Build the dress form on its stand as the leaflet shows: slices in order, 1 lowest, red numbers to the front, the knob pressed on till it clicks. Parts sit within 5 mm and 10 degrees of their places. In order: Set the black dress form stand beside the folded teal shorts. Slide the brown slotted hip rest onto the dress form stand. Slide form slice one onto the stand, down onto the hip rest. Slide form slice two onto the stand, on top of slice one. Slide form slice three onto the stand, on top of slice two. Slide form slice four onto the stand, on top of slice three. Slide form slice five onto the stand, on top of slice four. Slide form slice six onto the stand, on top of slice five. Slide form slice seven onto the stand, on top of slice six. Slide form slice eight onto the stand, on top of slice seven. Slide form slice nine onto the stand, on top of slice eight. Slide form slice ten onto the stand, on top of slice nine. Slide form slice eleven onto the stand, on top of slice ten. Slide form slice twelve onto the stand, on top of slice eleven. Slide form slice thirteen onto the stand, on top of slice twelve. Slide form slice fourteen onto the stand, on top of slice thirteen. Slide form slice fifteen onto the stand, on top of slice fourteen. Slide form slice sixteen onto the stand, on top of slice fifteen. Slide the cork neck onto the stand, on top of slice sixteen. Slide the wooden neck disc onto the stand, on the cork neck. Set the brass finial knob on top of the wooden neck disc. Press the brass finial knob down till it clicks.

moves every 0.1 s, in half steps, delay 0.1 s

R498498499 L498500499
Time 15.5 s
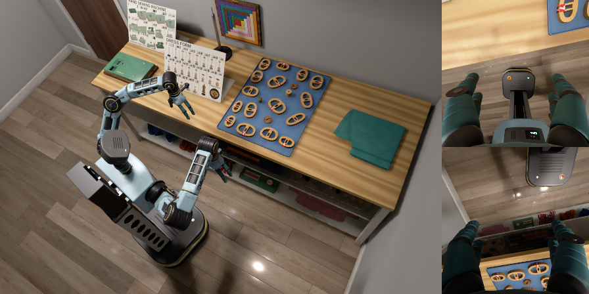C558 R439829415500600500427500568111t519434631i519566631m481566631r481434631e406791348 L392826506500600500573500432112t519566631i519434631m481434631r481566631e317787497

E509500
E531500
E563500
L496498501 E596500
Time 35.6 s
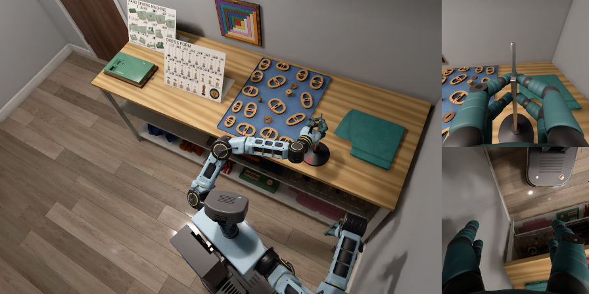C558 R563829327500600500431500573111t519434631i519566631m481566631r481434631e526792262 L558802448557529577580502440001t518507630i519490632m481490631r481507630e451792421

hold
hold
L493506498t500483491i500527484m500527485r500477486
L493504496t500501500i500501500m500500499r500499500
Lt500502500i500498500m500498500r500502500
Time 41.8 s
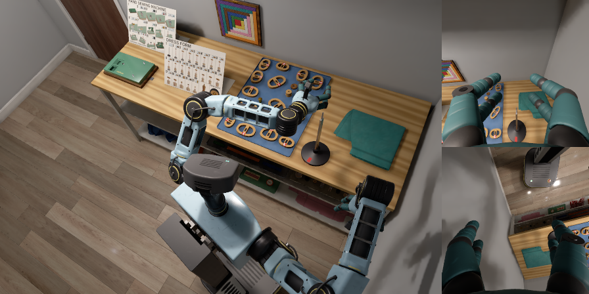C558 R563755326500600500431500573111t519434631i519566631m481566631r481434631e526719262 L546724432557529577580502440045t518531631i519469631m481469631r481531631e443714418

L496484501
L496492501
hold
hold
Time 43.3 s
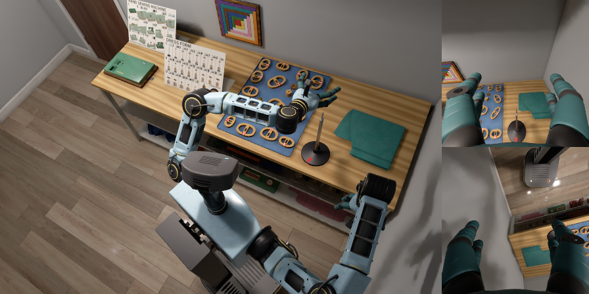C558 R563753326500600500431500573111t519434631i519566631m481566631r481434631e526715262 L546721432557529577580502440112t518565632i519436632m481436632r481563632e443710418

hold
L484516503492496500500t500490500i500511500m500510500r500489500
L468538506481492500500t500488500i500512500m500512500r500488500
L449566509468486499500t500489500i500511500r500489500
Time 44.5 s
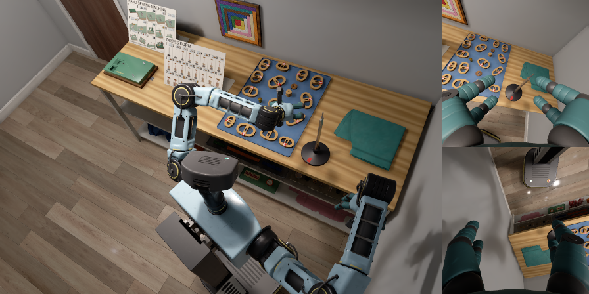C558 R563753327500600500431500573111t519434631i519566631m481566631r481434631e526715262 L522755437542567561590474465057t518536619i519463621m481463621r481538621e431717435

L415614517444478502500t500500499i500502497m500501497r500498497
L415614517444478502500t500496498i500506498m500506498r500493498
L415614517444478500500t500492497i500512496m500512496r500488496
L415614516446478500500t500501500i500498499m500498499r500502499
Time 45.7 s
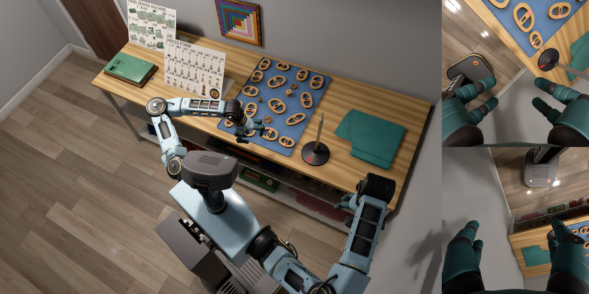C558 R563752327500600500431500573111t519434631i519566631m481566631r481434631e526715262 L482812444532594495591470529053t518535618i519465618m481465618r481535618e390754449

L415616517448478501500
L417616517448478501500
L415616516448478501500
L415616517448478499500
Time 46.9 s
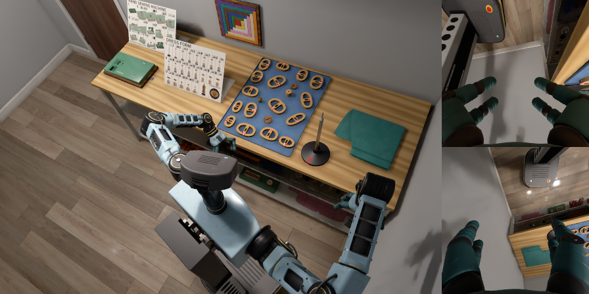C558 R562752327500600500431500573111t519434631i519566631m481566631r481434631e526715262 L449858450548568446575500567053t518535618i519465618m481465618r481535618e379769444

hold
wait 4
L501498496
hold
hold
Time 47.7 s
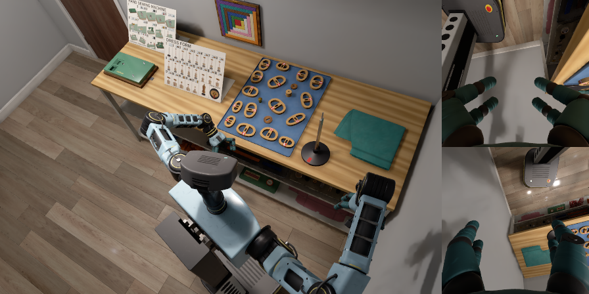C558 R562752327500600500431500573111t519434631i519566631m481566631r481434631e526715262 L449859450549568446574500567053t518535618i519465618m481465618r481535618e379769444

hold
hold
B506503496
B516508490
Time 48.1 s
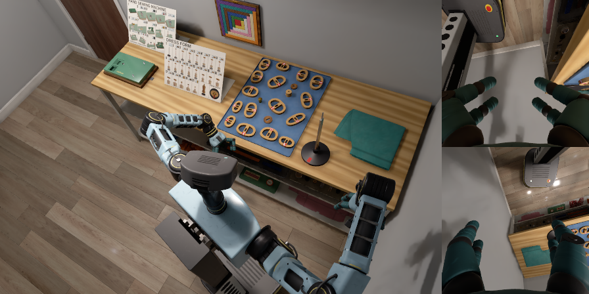C558 R562752327500600500431500573111t519434631i519566631m481566631r481434631e526715262 L449858450549568446574500567053t518535618i519465618m481465618r481535618e379769444

L503502501498500501500 B527514483
B537519478
B546523473
B552526469
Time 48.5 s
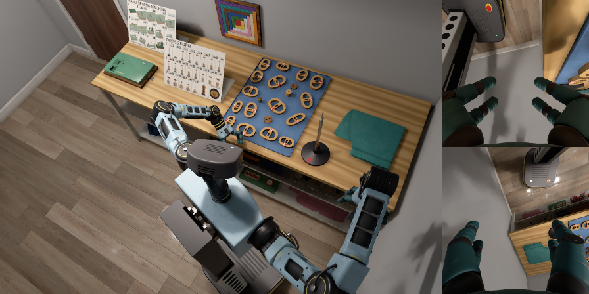C558 R567752333500600500435500576111t519434631i519566631m481566631r481434631e527715269 L461858462546568443578500563053t518535618i519465618m481465618r481535618e388769458

B555527466
B556527465
B555527466
B552525468
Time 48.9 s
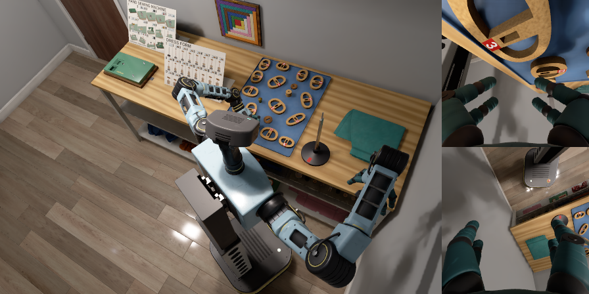C558 R576752347500600500444500583111t519434631i519566631m481566631r481434631e530715286 L484859486539568438584501554053t518535618i519465618m481465618r481535618e411769488

B546523472
B537519477
B528514483
B517508489
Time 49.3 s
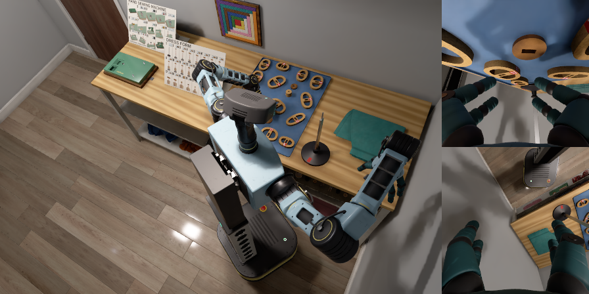C558 R585753356500600500450500587111t519434631i519566631m481566631r481434631e533715299 L504859502534568435588501547053t518535618i519465618m481465618r481535618e432769511

B507503496
R497500490
hold
hold
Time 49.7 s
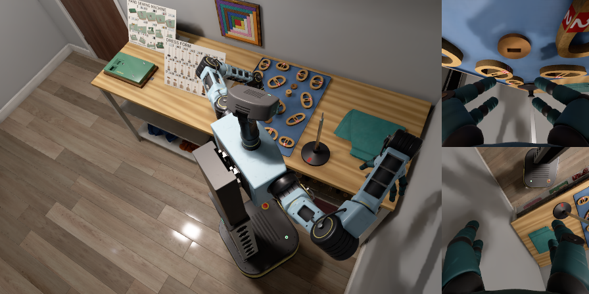C558 R586752356500600500451500587111t519434631i519566631m481566631r481434631e534715302 L507858503534568435589500546053t518535618i519465618m481465618r481535618e437769515

hold
hold
hold
hold
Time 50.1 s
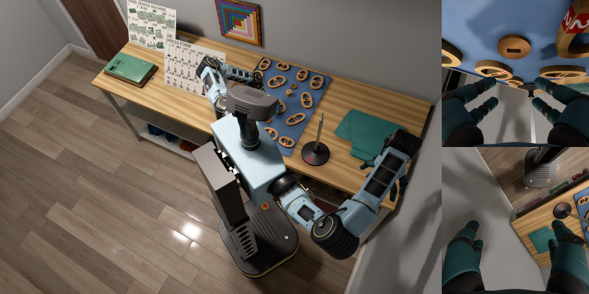C558 R587753357500600500451500587111t519434631i519566631m481566631r481434631e535715302 L507859504533568435589501546053t518535618i519465618m481465618r481535618e438769516

L496500498
L494514501
L490530506502500499500
L490542506e518516503
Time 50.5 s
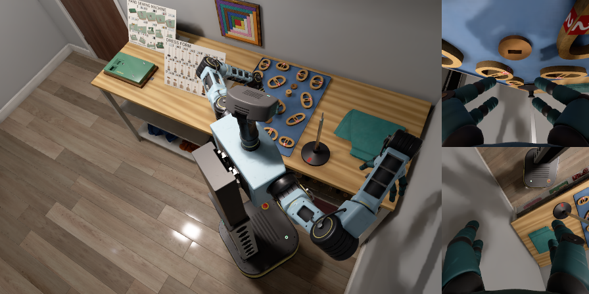C558 R586752356500600500451500587111t519434631i519566631m481566631r481434631e535715302 L507860504534568435589501546053t518535618i519465618m481465618r481535618e438769516

L492548502e524522504
L496546500e526524505
L497542499e523520503
L497528499
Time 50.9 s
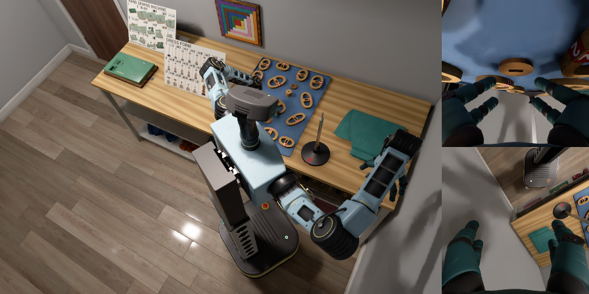C558 R586752356500600500451500587111t519434631i519566631m481566631r481434631e535715302 L506867504534568435589500546053t518535618i519465618m481465618r481535618e441772516

hold
hold
hold
hold
hold
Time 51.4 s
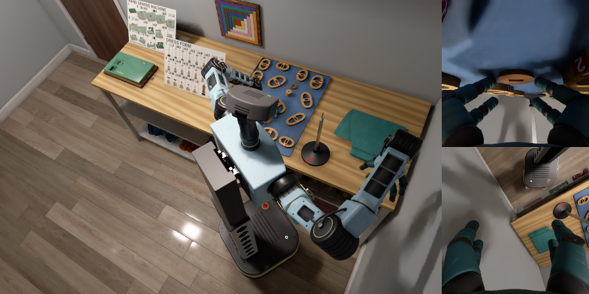C558 R586752356500600500451500587111t519434631i519566631m481566631r481434631e535715302 L505870504534568435589500546053t518535618i519465617m481465618r481535618e443774517

Lt500490491i500511492m500511491r500489491
hold
Lt500490493i500510493m500510493r500490493
Lt500501501i500498501m500508496r500492496
Lm500510499r500490499
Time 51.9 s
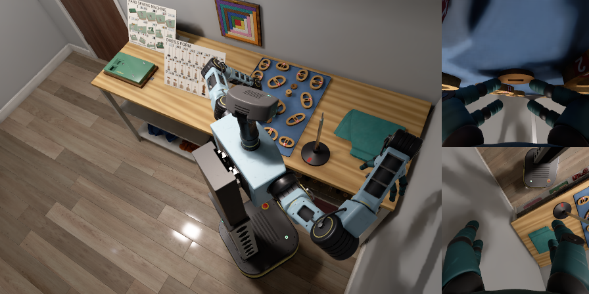C558 R586752356500600500451500587111t519434631i519566631m481566631r481434631e535715302 L505870504534568435589500546035t518525610i519474611m481475610r481525610e443774517

Lm500506499r500494499
Lm500505500r500495500
Li500501500m500503500r500497500
Lt500497499i500505498m500503498r500497498
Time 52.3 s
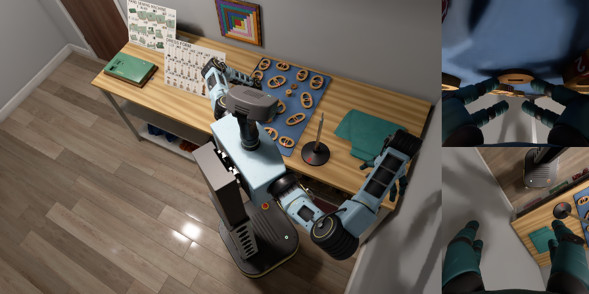C558 R586752356500600500451500587111t519434631i519566631m481566631r481434631e535715302 L505870505534568435589500546041t518528612i519471614m481483609r481516609e443774517

Lt500496498i500506497m500503497r500497497
Lm500503498r500497498
Li500505498
Lt500498499i500504498m500503500r500497500
Lt500497498i500504498m500503499r500497499
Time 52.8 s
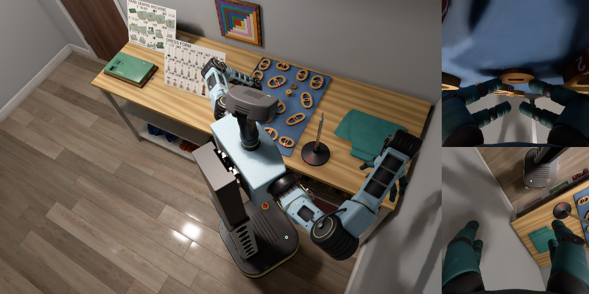C558 R586752356500600500451500587111t519434631i519566631m481566631r481434631e535715302 L505870504534568435589500546033t518525611i519475611m481487607r481513607e443774517

Li500504498m500504499r500497499
Lt500496497i500505497r500496498
L499498498i500506497m500504499r500496499
L499482498t500495497i500507496m500504499r500496499
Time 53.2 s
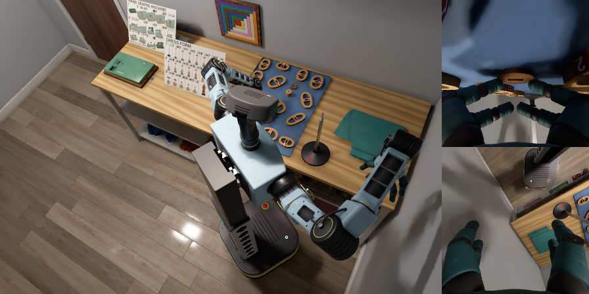C558 R586753356500600500451500587111t519434631i519566631m481566631r481434631e535715302 L505870504534568435589500546032t518524610i519476610m481491606r481509606e443774517

L499466498t500494497i500508495m500504498r500496499
L499458498t500496498i500505497m500501501r500500501
L499458498r500500501
L499470498
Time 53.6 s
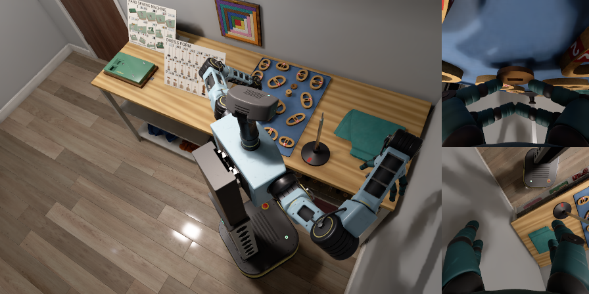C558 R586752356500600500451500587111t519434631i519566631m481566631r481434631e535715302 L505865504534569436589500546032t519524609i519475610m481493606r481507606e441772516

hold
hold
hold
hold
hold
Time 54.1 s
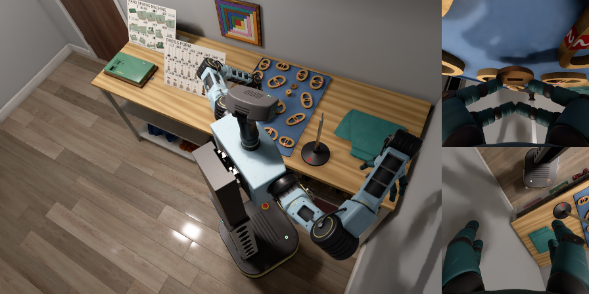C558 R586752356500600500451500587111t519434631i519566631m481566631r481434631e535715302 L506862504534568435589500546032t519524609i519475610m481493607r481507606e438771516

L499476498
L501450497
L506420491
L515400482500498500500
L529390466500494500500i500508496m500501499r500498499
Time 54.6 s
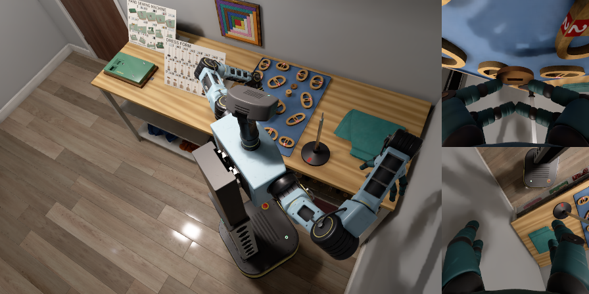C558 R586752356500600500451500587111t519434631i519566631m481566631r481434631e535715302 L506856504534568436589500546032t519524609i519475610m481493607r481507606e434769514

L541386452500490500500t500495498i500509495m500503498r500497498
L552384443499490498500i500510494m500504497
L556384438499488498500t500494497i500511493m500504496r500496497
L558386434497488499500t500493496i500512492m500505496r500495496
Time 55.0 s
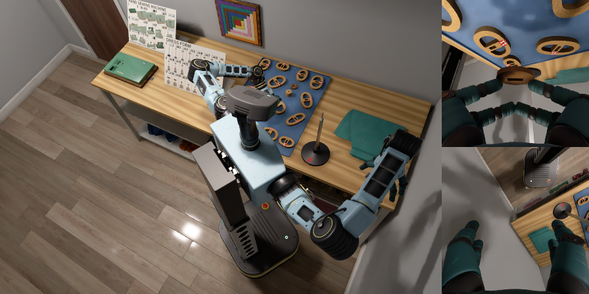C558 R586752356500600500451500587111t519434631i519566631m481566631r481434631e535715302 L512839498537569438586500550032t519524609i519476610m481494606r481506606e427766511

L558386434497488499500t500492496i500513492
L558386434497490499500
L557386435497490499500
L558386434499488498500
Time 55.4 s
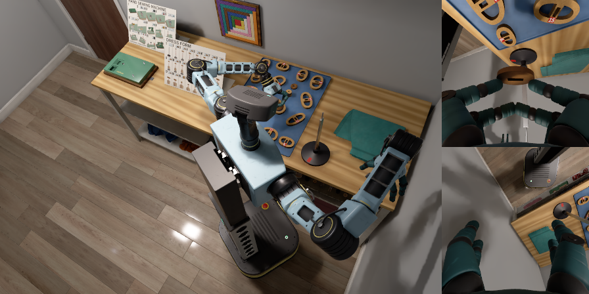C558 R586752356500600500451500587111t519434631i519566631m481566631r481434631e535715303 L522821488541569440583500556032t519524609i519476610m481494605r481506605e425765510

L558386434499488498500
L558386434499488498500
L558386434497488499500
L557386432497488499500
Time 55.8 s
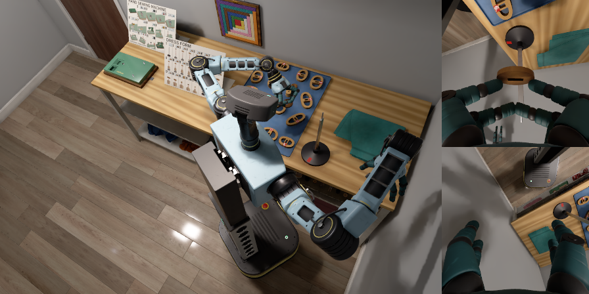C558 R586752356500600500451500587111t519434631i519566631m481566631r481434631e535715303 L531802478544569443579500561032t519524609i519476610m481494605r481506605e430764513

L557388432497488499500e572468522
L557388432499488498500e581458518
L559392431499488498500e587452515
L566410427499488498500e597448509
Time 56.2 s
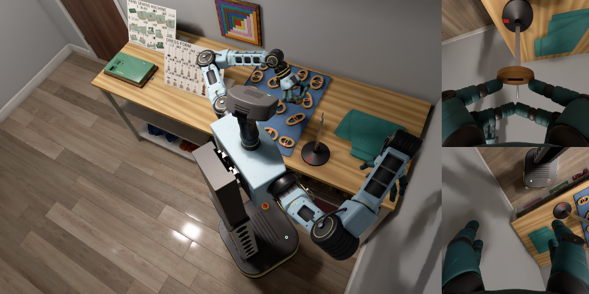C558 R586752356500600500451500587111t519434631i519566631m481566631r481434631e535715302 L541784468548569445575500566032t519524609i519476610m481494605r481506605e442760517

L572432419499488498500e604446502
L576462414499490498500e607450496
L576486417499492498500e603456489
L564500428e586468487
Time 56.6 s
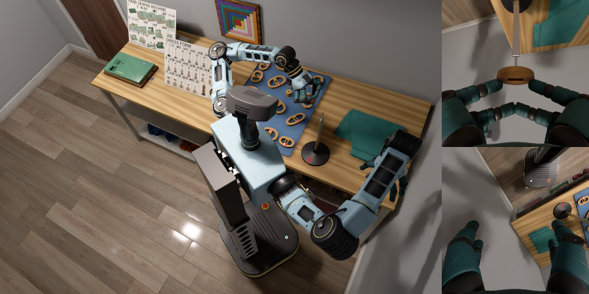C558 R586753356500600500451500587111t519434631i519566631m481566631r481434631e535715302 L553772456551569449571500571032t519524609i519476610m481494605r481506605e458751518

L547506446499496498500
L527504467
hold
Lt500495497i500509495m500501499r500499499
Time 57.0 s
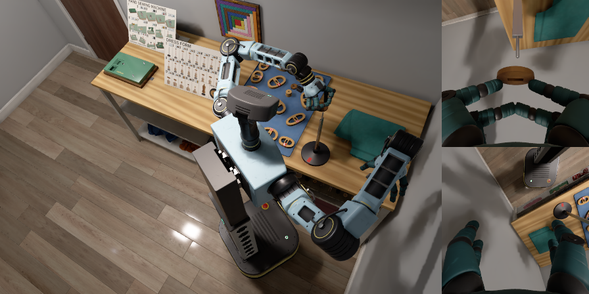C558 R587753356500600500451500587111t519434631i519566631m481566631r481434631e535715302 L562772446552569450569500572032t519524609i519476610m481494605r481506605e470746516

Lt500497499i500506497m500499501r500501501
L497500499499500498500
hold
hold
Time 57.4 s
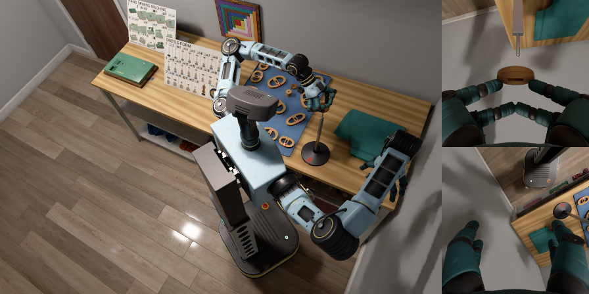C558 R586753356500600500451500587111t519434631i519566631m481566631r481434631e535715302 L563773446553568450569500573032t519525609i519476610m481493606r481507606e471746516

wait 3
L497500502
hold
L497500502
hold
hold
L500516500505500504500
L503532498510500508500
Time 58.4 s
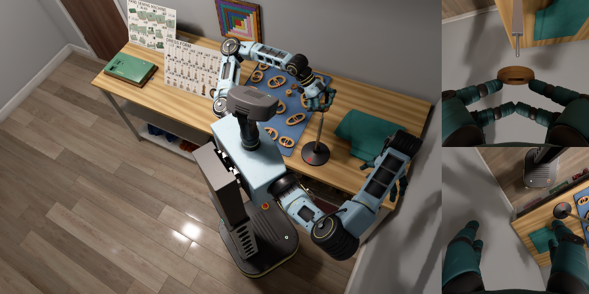C558 R586753356500600500451500587111t519434631i519566631m481566631r481434631e535715302 L562773446553568449569500573032t519525610i519476609m481493607r481507606e470747516

L506548499512500512500
L506556499511500510500
L502564499507500508500
L497568499
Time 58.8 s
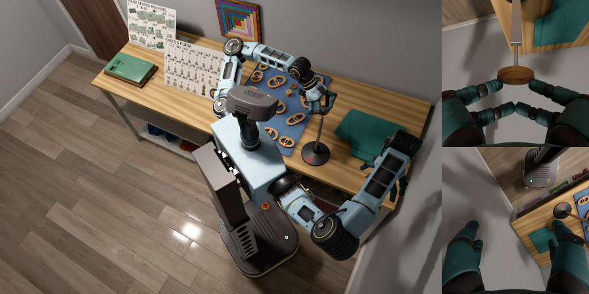C558 R587753356500600500451500587111t519434631i519566631m481566631r481434631e535715302 L563779446550573453569500573032t519525610i519476609m481493607r481507606e474747515

L496564500
L496560500
L497548499
L497542499
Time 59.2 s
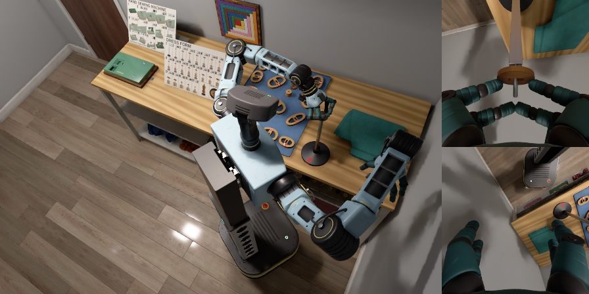C558 R586753356500600500451500587111t519434631i519566631m481566631r481434631e535715302 L564790446548574454569500572032t519525610i519476609m481493607r481507606e475750516

L497540499498498497500
L496546500495498496500
L496562500493500492500t500495498m500501499r500499500
L497580502493500492500e494532506
